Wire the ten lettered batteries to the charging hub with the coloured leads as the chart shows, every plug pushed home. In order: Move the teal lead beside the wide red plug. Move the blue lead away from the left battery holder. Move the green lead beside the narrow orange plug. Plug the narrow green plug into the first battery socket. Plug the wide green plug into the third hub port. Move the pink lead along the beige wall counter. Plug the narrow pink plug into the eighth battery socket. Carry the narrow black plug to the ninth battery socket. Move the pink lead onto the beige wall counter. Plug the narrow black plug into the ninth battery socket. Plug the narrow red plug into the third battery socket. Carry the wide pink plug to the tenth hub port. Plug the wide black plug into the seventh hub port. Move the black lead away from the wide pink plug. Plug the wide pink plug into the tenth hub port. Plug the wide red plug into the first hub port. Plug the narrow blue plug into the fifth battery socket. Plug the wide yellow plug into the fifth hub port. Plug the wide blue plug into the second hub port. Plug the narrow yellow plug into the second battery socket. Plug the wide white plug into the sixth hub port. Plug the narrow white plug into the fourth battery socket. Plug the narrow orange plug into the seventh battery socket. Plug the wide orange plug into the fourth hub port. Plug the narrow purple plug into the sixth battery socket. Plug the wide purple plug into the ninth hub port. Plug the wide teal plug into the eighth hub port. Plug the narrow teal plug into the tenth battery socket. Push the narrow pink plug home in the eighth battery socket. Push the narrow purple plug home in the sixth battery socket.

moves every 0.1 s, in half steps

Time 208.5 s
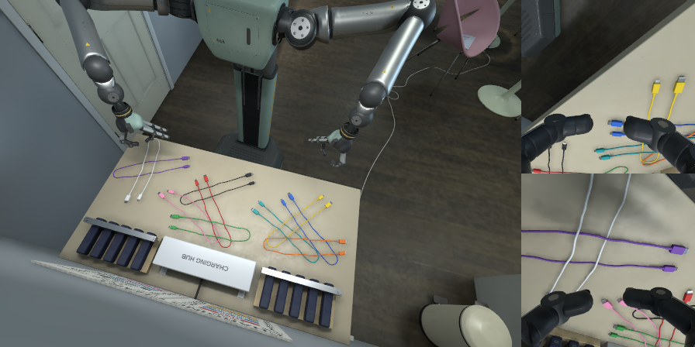C562 R396711391513597480591497542025t500478629i523601630m500520631r477601630e357613468 L582708379479597488549500413025t500522629i523398629m500480631r477398629e629602446

R593520421500492498500e557506393
R593520421501492496500e564514399
R593518421501492496500
R593518419498492498500
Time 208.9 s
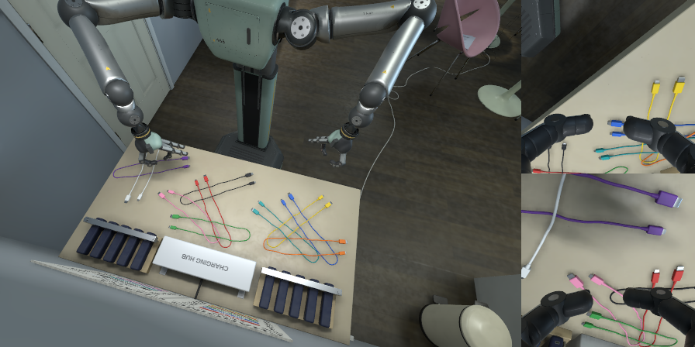C562 R417716372516597482588494547025t500478629i523601630m500520631r477601630e371615445 L582708379479597488549500413025t500522629i523398629m500480631r477398629e629602446

R591520423498492498500
R593520421500492498500
R591520423500492498500e602520427
R591518423498494498500
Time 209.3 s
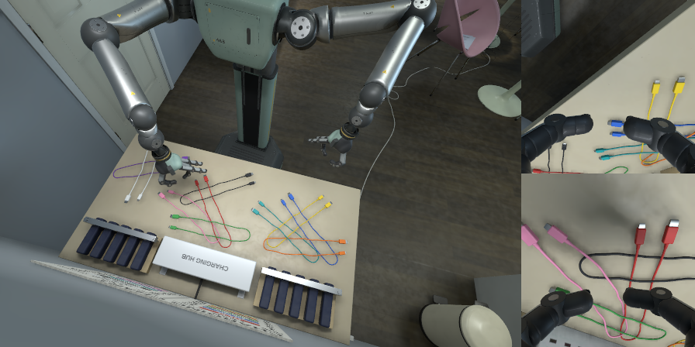C562 R438721354519597484585492553025t500478629i523601630m500520631r477601630e391620427 L582708379479597488549500413025t500522629i523398629m500480631r477398629e629602446

R589518425498496500500
R584520430
R572522438500498500500
R549526457
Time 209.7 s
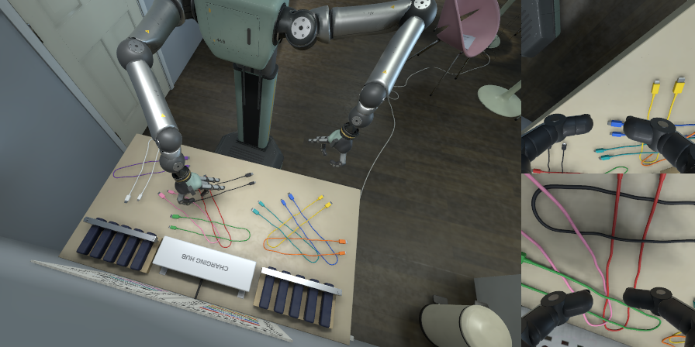C562 R456726338520597485583491555025t500478629i523601630m500520631r477601630e417628416 L582708379479597488549500413025t500522629i523398629m500480631r477398629e629602446

R528526476498500500500
R507516493
hold
hold
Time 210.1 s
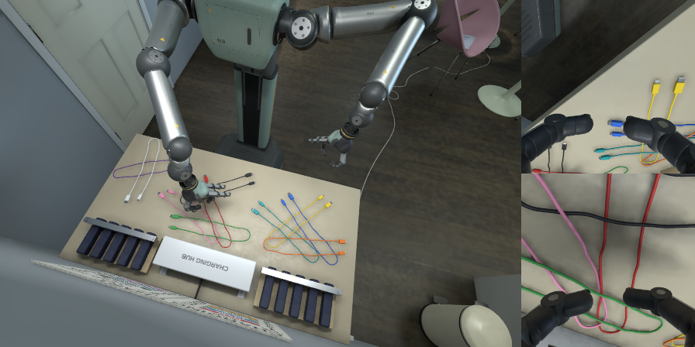C562 R460730335520597485583491555025t500478629i523601630m500520631r477601630e426633415 L582708379479597488549500413025t500522629i523398629m500480631r477398629e629602446

hold
R500498502
hold
B500502500
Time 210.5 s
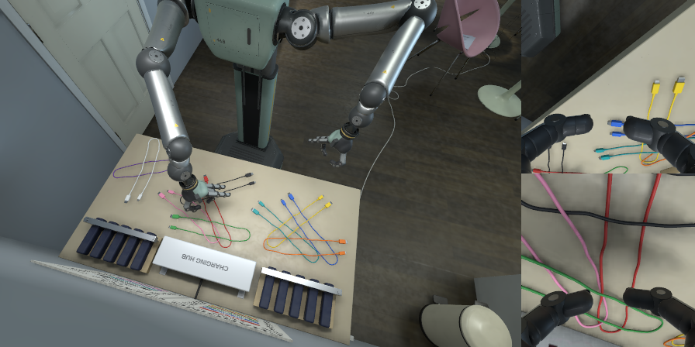C562 R460730335520597485583492555025t500478629i523601630m500520631r477601630e426633415 L582708379479597488549500413025t500522629i523398629m500480631r477398629e629602446

B502508501
B503517503
B505526504
B506534505
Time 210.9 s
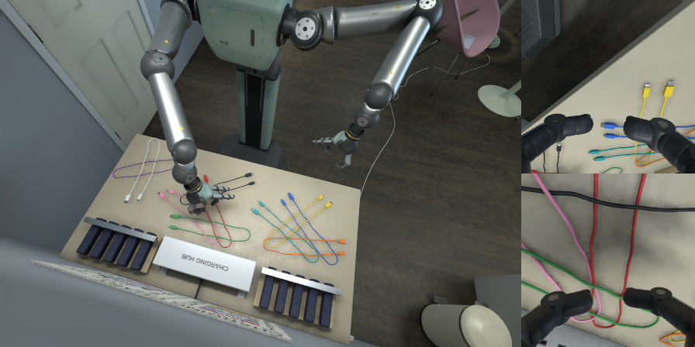C562 R466730331520597485583491555025t500478629i523601630m500520631r477601630e432633411 L588708377479597488550500413025t500522629i523398629m500480631r477398629e635602443

B508541506
B509547507
B510553508
B510555509
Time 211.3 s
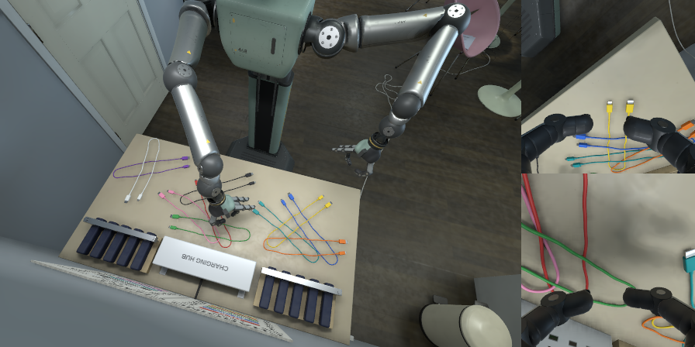C562 R488730320520597485582491557025t500478629i523601630m500520631r477601630e452633399 L609708368479597487551500414025t500522629i523398629m500480631r477398629e653602436

B510558509
B511560509
B511560509
B510556509
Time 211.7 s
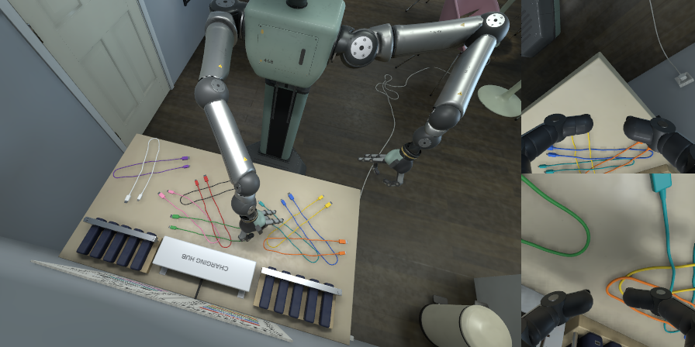C562 R516730306521597486580492559025t500478629i523601630m500520631r477601630e477633385 L635708357479597487554500416025t500522629i523398629m500480631r477398629e678602427

B510554509
B509548507
B508544506
B507537506
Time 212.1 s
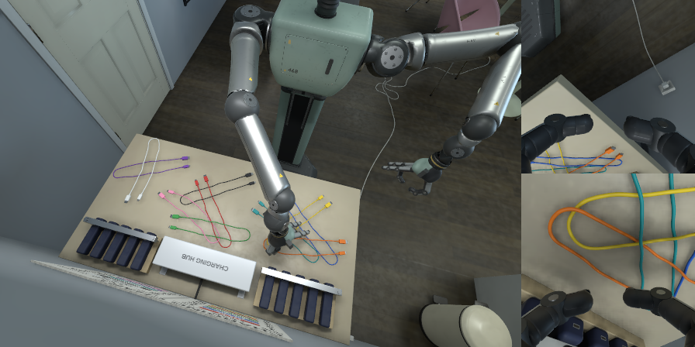C562 R539730295521597486579492561025t500478629i523601630m500520631r477601630e498632373 L657708349479597486556500417025t500522629i523398629m500480631r477398629e698602420

B506530505
B504521503
B502512502
hold
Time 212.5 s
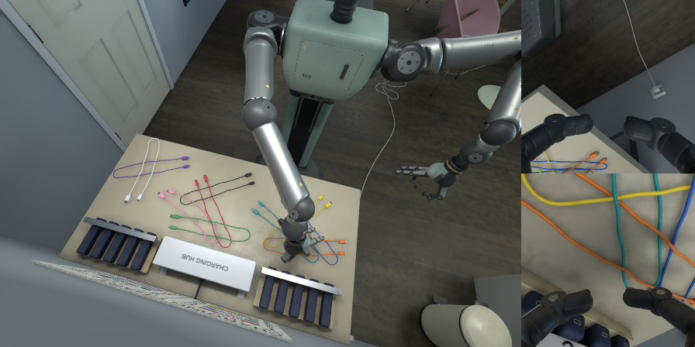C562 R550730290521597487578492562025t500478629i523601630m500520631r477601630e508632368 L668709346479597486557500418025t500522629i523398629m500480631r477398629e708602417

hold
hold
hold
hold
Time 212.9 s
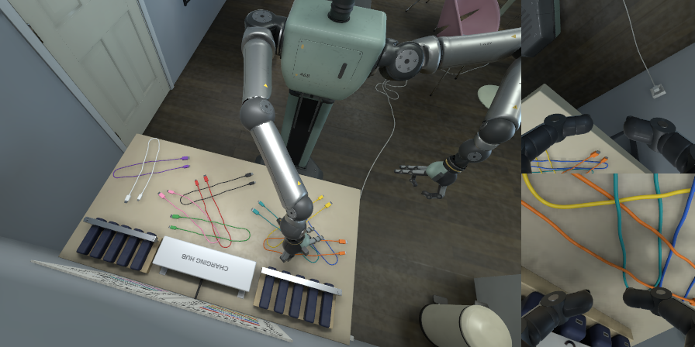C562 R549730291522597486578491562025t500478629i523601630m500520631r477601630e508633368 L667708346480597486557500418025t500522629i523398629m500480631r477398629e708602417

hold
hold
hold
hold
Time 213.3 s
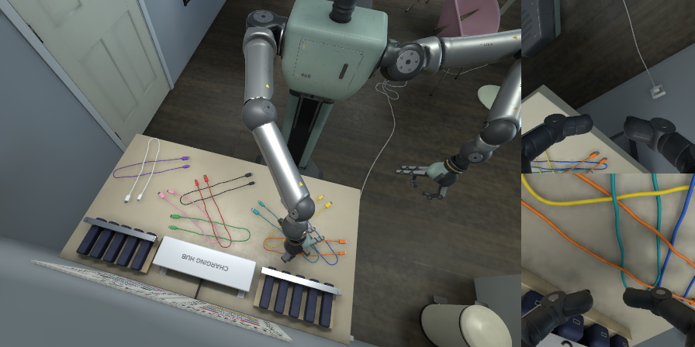C562 R550730291521597486578492562025t500478629i523601630m500520631r477601630e508633368 L667708346480597486557500418025t500522629i523398629m500480631r477398629e708602417

hold
R489506504500504500500t500503500i500501499m500497500
R477516505500506500500t500502499m500497499r500501499
R469522505500510500500t500507497i500499501m500489495r500499501
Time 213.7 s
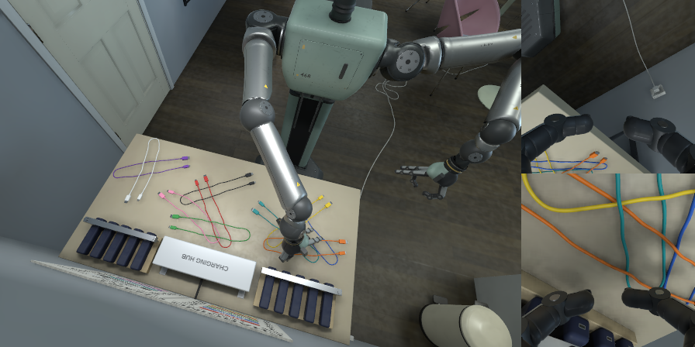C562 R548732291521597486579492560022t500479629i523601631m500519631r477601630e507634368 L667708346480597486557500418025t500522629i523398629m500480631r477398629e708602417

R467524507500512500500t500502500i500502498m500498500r500501499
R467526507498510500500t500503499i500501499m500494498r500500499
R467526507498508500500t500499501i500502498m500504502r500502498
R469526507i500503498r500503497
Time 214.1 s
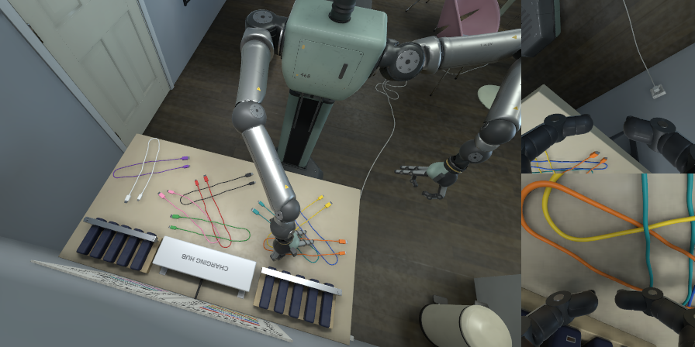C562 R540738291520597484584492554013t500482628i523600631m500513629r477599632e501637369 L667708346480597486557500418025t500522629i523398629m500480631r477398629e708602417

R471528506m500504502r500504496
R479526503i500502498
R487524504r500504496
R495518503r500504496
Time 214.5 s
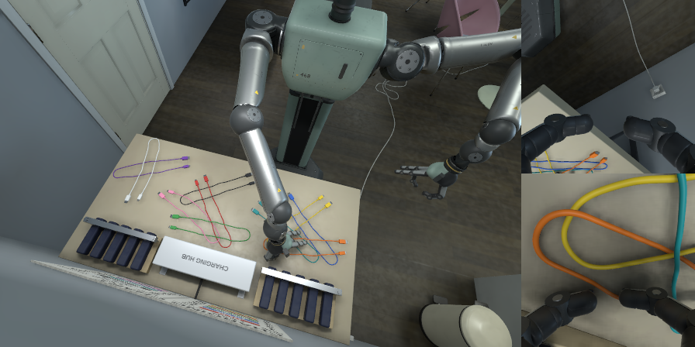C562 R536744292520597484584492554018t500481629i523603629m500517631r477599632e500641369 L667708346480597486557500418025t500522629i523398629m500480631r477398629e708602417

R497510504r500504496
R499510506
Rt500499502
Rt500498503
Ri500499501
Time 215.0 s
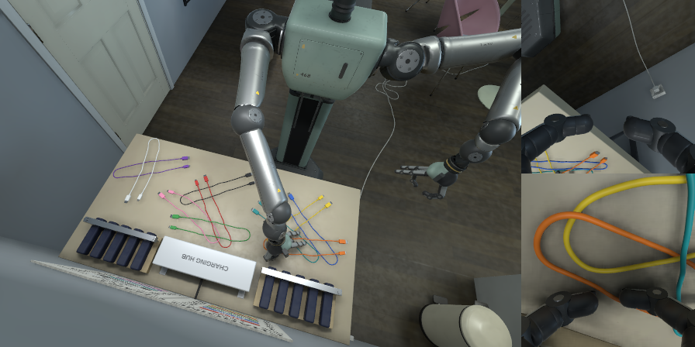C562 R536745291519597483584492554017t500483627i523603628m500517630r477599632e501641369 L667708346480597486557500418025t500522629i523398629m500480631r477398629e708602417

Rt500499503m500498500r500503497
Rt500503502m500495500
hold
R501508506m500495500
Rt500502502m500495500
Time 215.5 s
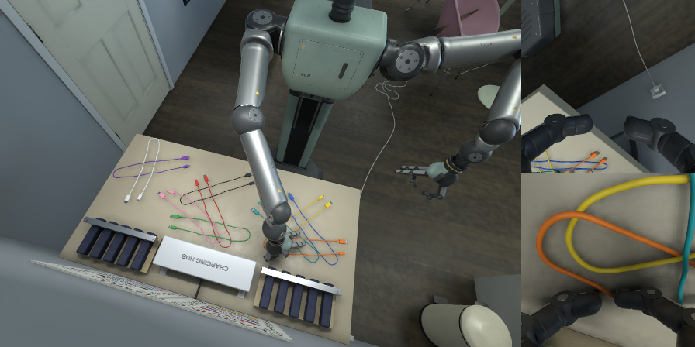C562 R535745291519597483584493554009t500486627i523604628m500512630r477598633e501642369 L667708346480597486557500418025t500522629i523398629m500480631r477398629e708602417

Rt500502502
Rm500496501
Rt500502502m500496501
Rt500502502m500496501
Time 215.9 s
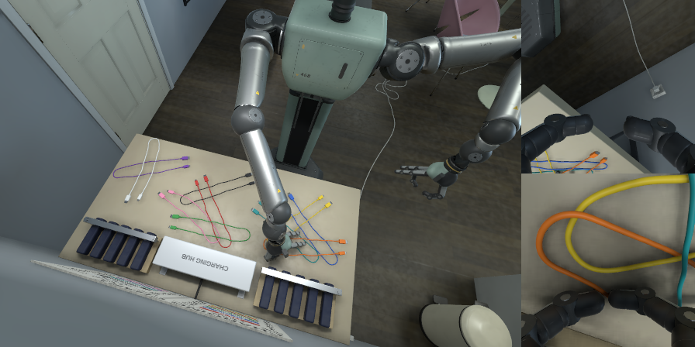C562 R535745291519597483584493554002t500488628i523603628m500507630r477598633e501641369 L667708346480597486557500418025t500522629i523398629m500480631r477398629e708602417

Rt500503501m500495500
Rt500503501m500495500
Rt500503501m500495500
Rt500503501m500495500
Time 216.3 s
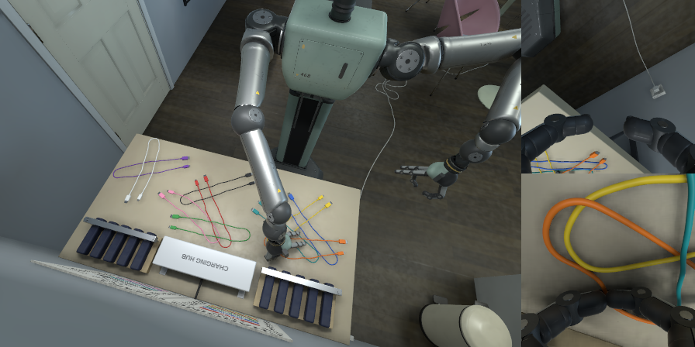C562 R536744291519597483584492554000t500490628i523603629m500505631r477598633e501641369 L667708346480597486557500418025t500522629i523398629m500480631r477398629e708602417

Rt500500501m500498499
Rt500502499i500497502m500495497r500503498
Rt500504498i500494505m500492495r500499501
Rm500491495r500496503
Ri500494505r500493506
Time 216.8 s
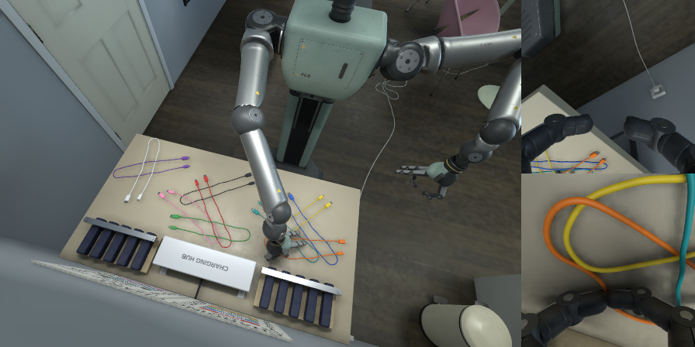C562 R536745291520597484584492554000t500490628i523602630m500505630r477598633e501642369 L667708346480597486557500418025t500522629i523398629m500480631r477398629e708602417

Rr500493505
Ri500494505r500493505
Ri500494505r500494504
Rr500494504
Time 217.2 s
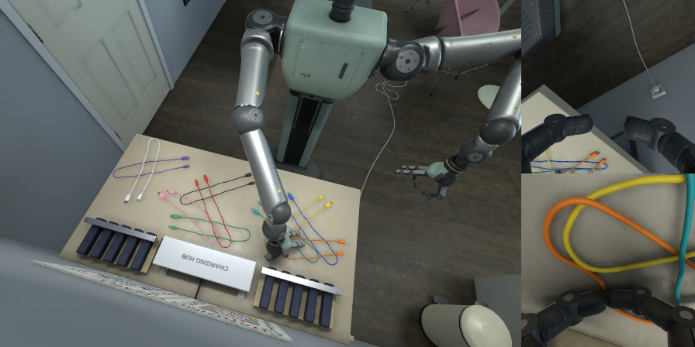C562 R536744291520597484584492554000t500490628i523601630m500505630r477590639e501642369 L667708346480597486557500418025t500522629i523398629m500480631r477398629e708602417

R499510506500500500500r500495503
Ri500494505
hold
Ri500494505r500498501
R499508506r500498501
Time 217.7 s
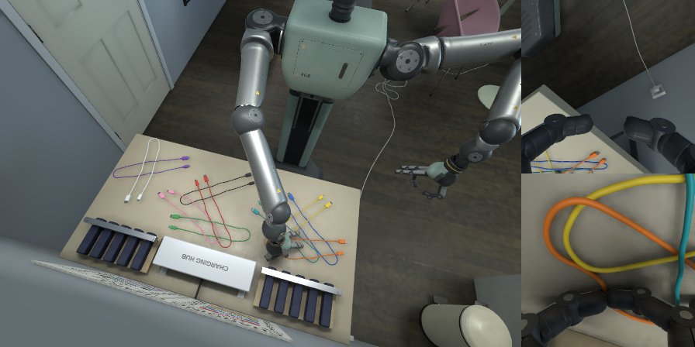C562 R536744291520597484584491554000t500490628i523601631m500505630r477585642e501642369 L667708346480597486557500418025t500522629i523398629m500480631r477398629e708602417

R499506506r500498501
R499500506r500498501
R499492506i500494505r500498501
R497482506i500494505r500498501
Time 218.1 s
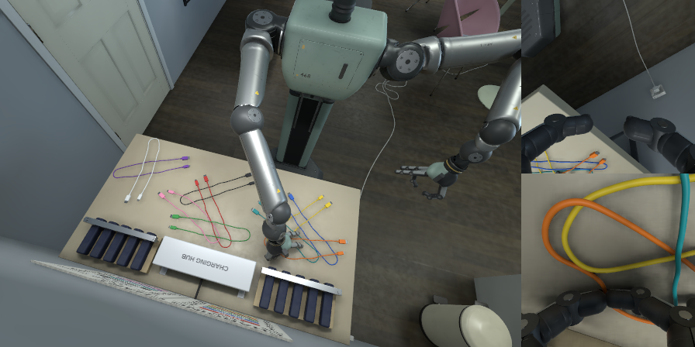C562 R536744292520597484584491554000t500490628i523599632m500505631r477583643e500641369 L667708346480597486557500418025t500522629i523398629m500480631r477398629e708602417

R492462511t500505498i500494505r500498501
R487446520t500503498i500494505m500494496
R482442526t500502499i500494504m500496497r500500499
R478442527500502500500i500498501r500502498
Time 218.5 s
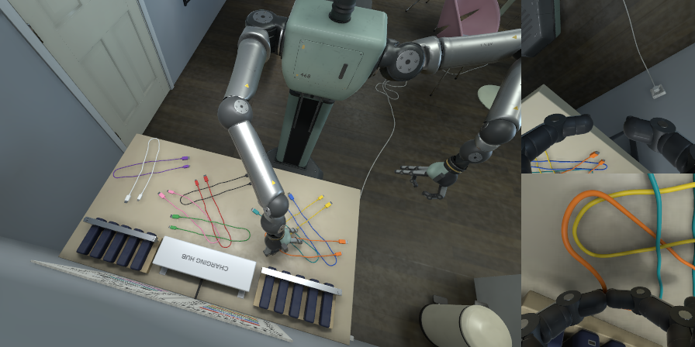C562 R534734295520597484584492554000t500490628i523592638m500505631r477581644e490633370 L667708346480597486557500418025t500522629i523398629m500480631r477398629e708602417

R471446530500504500500m500495497r500505497
R465452533502506498500i500499500
R458458538502508498500i500498501r500504498e442464519
R451460543500510500500i500497502
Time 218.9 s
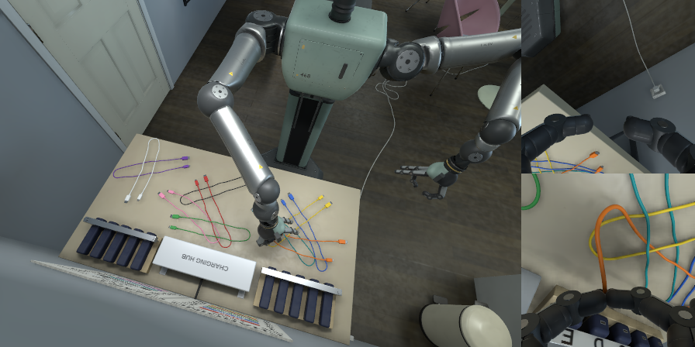C562 R526724302519597483586491550000t500490628i523589639m500505631r477586641e477625374 L667708346480597486557500418025t500522629i523398629m500480631r477398629e708602417

R444460548500510500500r500502499
R439464551500512500500
R433470554500514500500
R430482558502514498500
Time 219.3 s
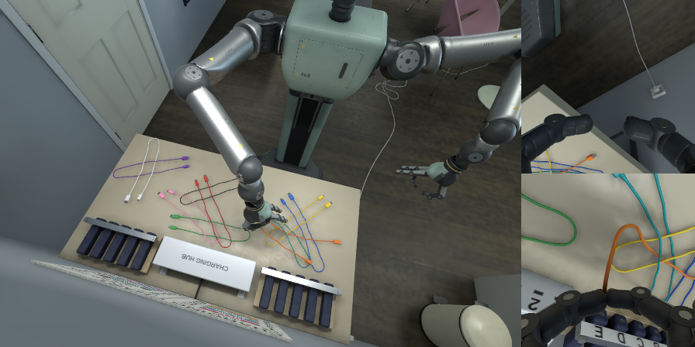C562 R513716312517597480591492541000t500490628i523588640m500505631r477588640e460619384 L667708346480597486557500418025t500522629i523398629m500480631r477398629e708602417

R428496560502514498500
R426506561500514500500e437496557
R428510562500514500500
R428512560502514500500
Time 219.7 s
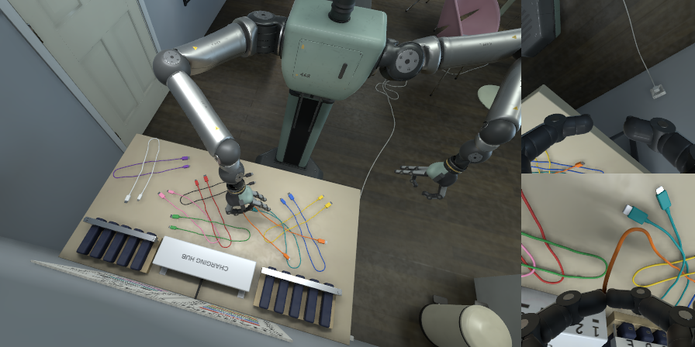C562 R497717325515597479595492531000t500490628i523588640m500505631r477588640e446619397 L667708346480597486557500418025t500522629i523398629m500480631r477398629e708602417

R435516551502510500500
R445520540
R466514523r500501500
R489504508
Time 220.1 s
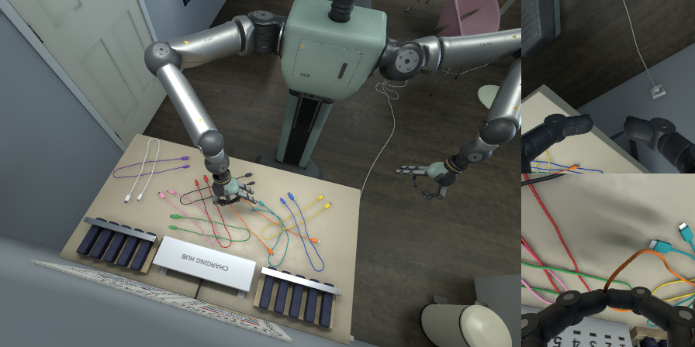C562 R486720334514597479596492527000t500490629i523588640m500505631r477588640e439621407 L667708346480597486557500418025t500522629i523398629m500480631r477398629e708602417

R500498502
Rr500501499
Rr500502498
hold
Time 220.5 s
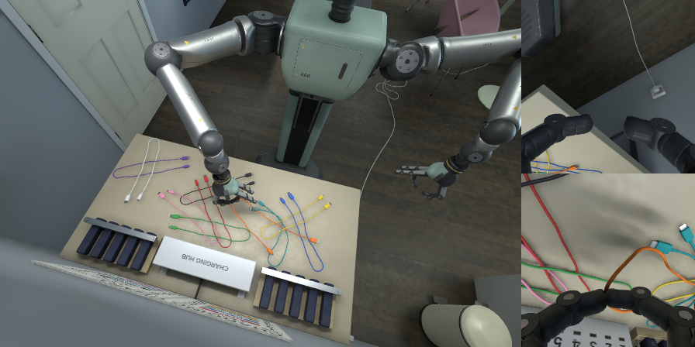C562 R486720334514597479596492527000t500490629i523588640m500505631r477589640e438621407 L667708346480597486557500418025t500522629i523398629m500480631r477398629e708602417

R495498503r500499500
R495500503
hold
hold
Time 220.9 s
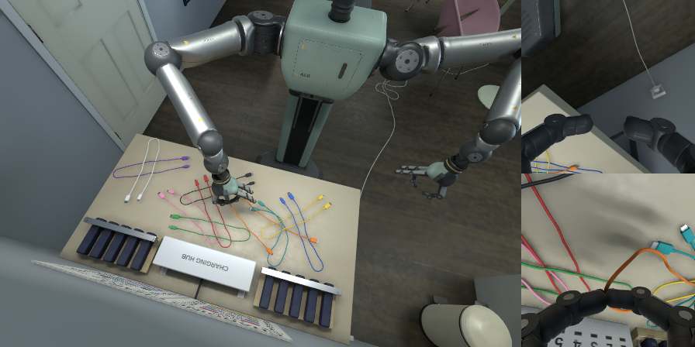C562 R486720334514597479596492527000t500490629i523588640m500505631r477588639e438621407 L667708346480597486557500418025t500522629i523398629m500480631r477398629e708602417

hold
R503468505
R509438505
R511424506e499464508
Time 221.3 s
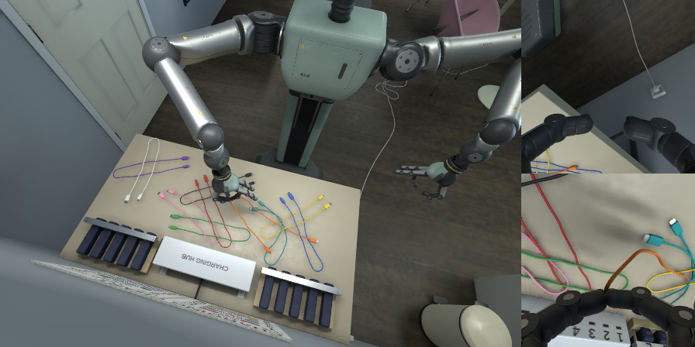C562 R487712334514597479596492527000t500490629i523588640m500505631r477588639e438618408 L667708346480597486557500418025t500522629i523398629m500480631r477398629e708602417

R511426508e503460505
R509428507e501462508
R507428509e500466510
R502428512e498470514
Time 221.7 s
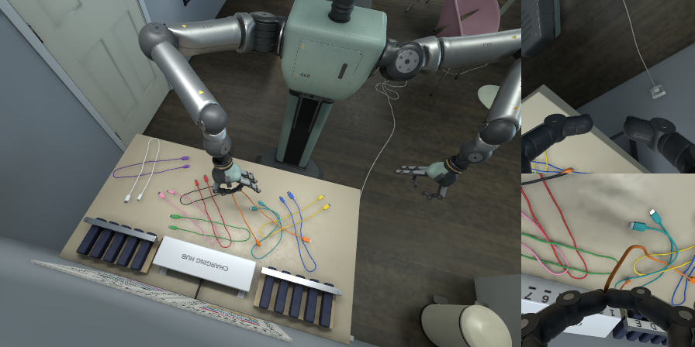C562 R489696335514597479596492527000t500490629i523588640m500505631r477588639e438610410 L667708346480597486557500418025t500522629i523398629m500480631r477398629e708602417

R497430518e498472516
R484448524e490478527
R469474530e483492534
R457508528e478510535
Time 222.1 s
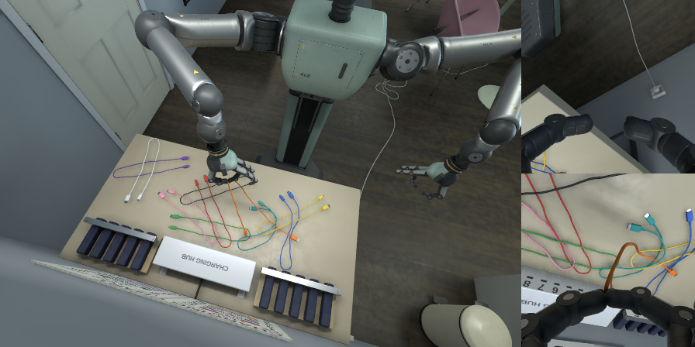C562 R485687340514597479596492527000t500490629i523588640m500505631r477588639e436606416 L667708346480597486557500418025t500522629i523398629m500480631r477398629e708602417

R450534525e476522535
R452552523e479528529
R458556522
R463558519
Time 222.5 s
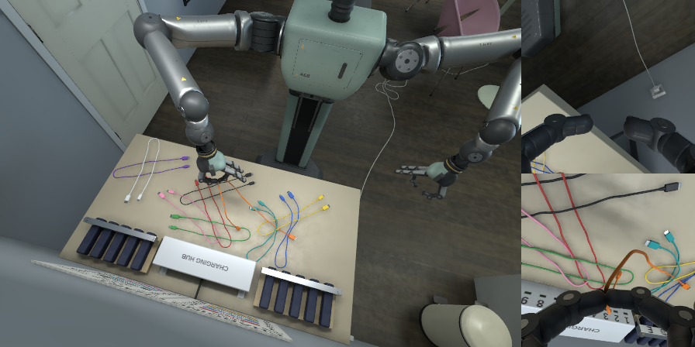C562 R475698345514597479596492527000t500490629i523588640m500505631r477588639e431611423 L667708346480597486557500418025t500522629i523398629m500480631r477398629e708602417

R469558515
R472560514
R474560512
R478558511
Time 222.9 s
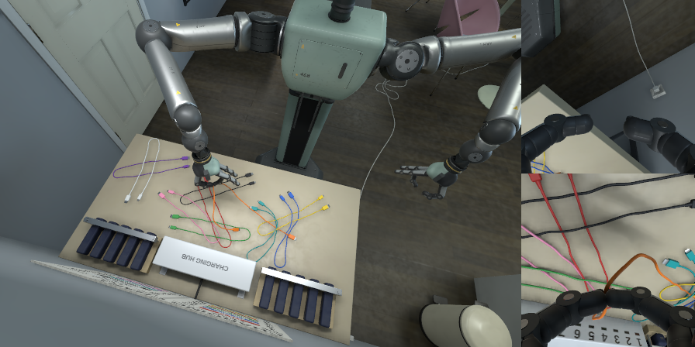C562 R469712347514597480596492527000t500490629i523588640m500505631r477588639e429618426 L667708346480597486557500418025t500522629i523398629m500480631r477398629e708602417

R480556511
R482550509e498514502
R485542508
R491522505
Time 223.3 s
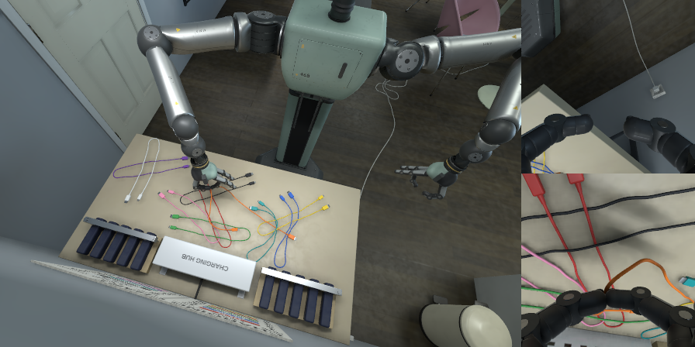C562 R466722349514597480596492527000t500490629i523588640m500505631r477588639e429622427 L667708346480597486557500418025t500522629i523398629m500480631r477398629e708602417

R497508504
hold
hold
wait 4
R502498500
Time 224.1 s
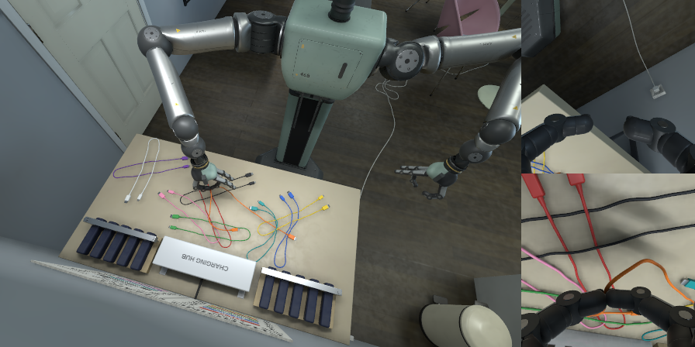C562 R466723349514597479596492527000t500490629i523588640m500505631r477588639e429622427 L667708346480597486557500418025t500522629i523398629m500480631r477398629e708602416

hold
R500498502
hold
L489494494
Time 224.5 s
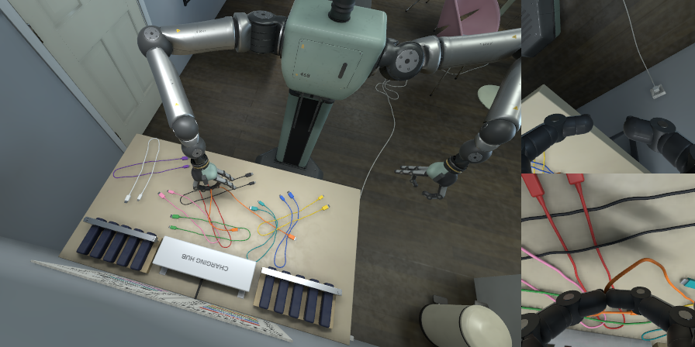C562 R466723349514597479596492527000t500490629i523588640m500505631r477588639e429622427 L667708346480597486557500418025t500522629i523398629m500480631r477398629e708602416

L469484477
L439486462
L406498453502500498500
L382508451504498499500
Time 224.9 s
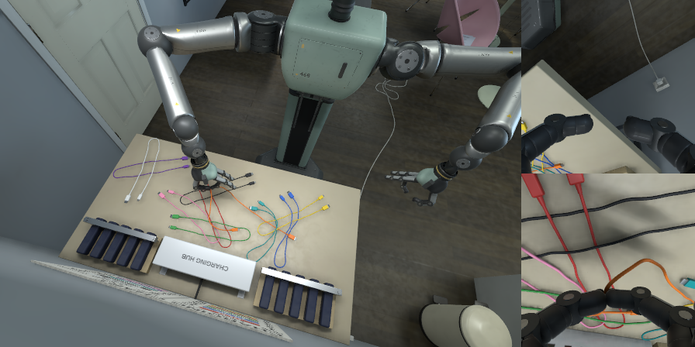C562 R466723349514597479596492527000t500490629i523588640m500505631r477588639e429622427 L651707337480597487556500417025t500522629i523398629m500480631r477398629e709612406

L375514456504498499500
L390514467504498499500
L410512478504500499500e450590405
L427510487503500496500e457536425
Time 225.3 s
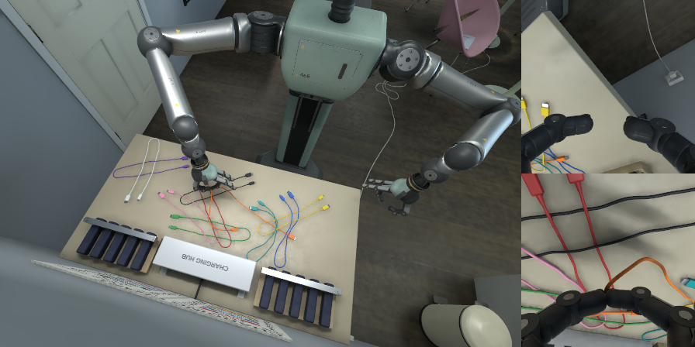C562 R466723348514597479596492527000t500490629i523588640m500505631r477588639e429622427 L629710330482598490557502418025t500522629i523398629m500480631r477398629e701638383

L429510487503500496500e455512426
L411516484504500499500e438508414
L388522479505500497500e417510398
L374524476505498497500e397500393
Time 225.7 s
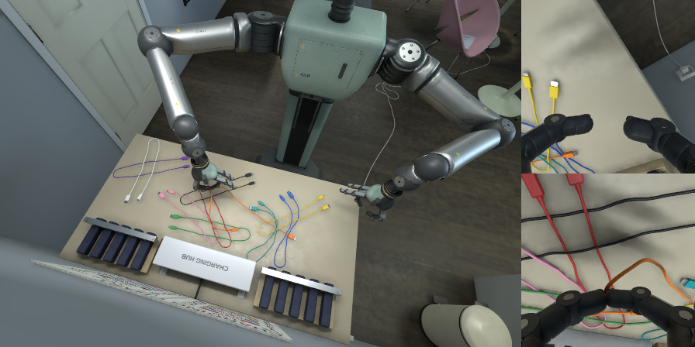C562 R466723349514597479596492527000t500490629i523588640m500505631r477588639e429623427 L608714326484599493557503418025t500522629i523398629m500480631r477398629e687641364

L372524480507498497500e392482402
L371524482507500497500e381464409
L373524484507500497500e369460419
L375524483505500497500e366458435
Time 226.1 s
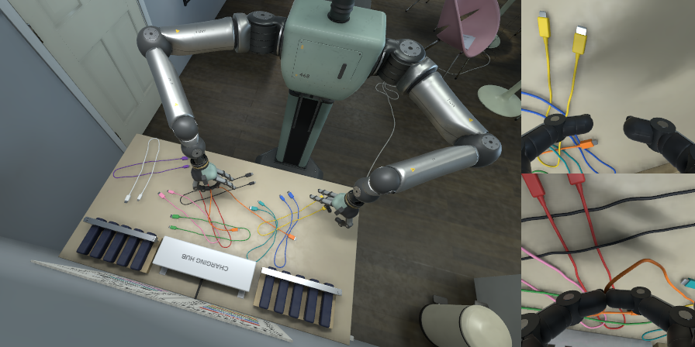C562 R466723349514597479596492527000t500490629i523588640m500505631r477588639e428622427 L580720322488599498558506419025t500522629i523398629m500480631r477398629e661634345

L374526480505500497500e360480450
L378526477504498499500e362506464
L378528479504500499500e360514478
L380526479504500499500e358502492
